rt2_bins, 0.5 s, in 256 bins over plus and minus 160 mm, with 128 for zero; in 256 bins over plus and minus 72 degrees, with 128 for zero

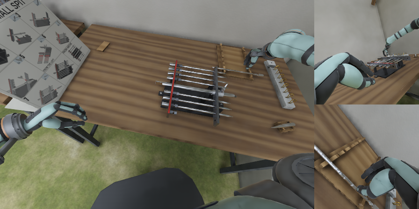R 539 -604 73, -2 -4 -100, 91 -42 0, 17, tips 12 25 104, 18 54 105, 4 54 105. L 369 133 143, -14 -75 -65, -62 57 -53, 3, tips 13 -32 105, 18 -47 105, 3 -47 105. Base. Camera 172 -21 485, 50 -17 -85, -25 -97 5

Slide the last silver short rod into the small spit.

0 128 125 120 128 128 127 203 128 128 128 128 128 128 128 128 128 128 128 128 128 128 128 245 128 128 128 128 128 128 128 128 128 128 128 128
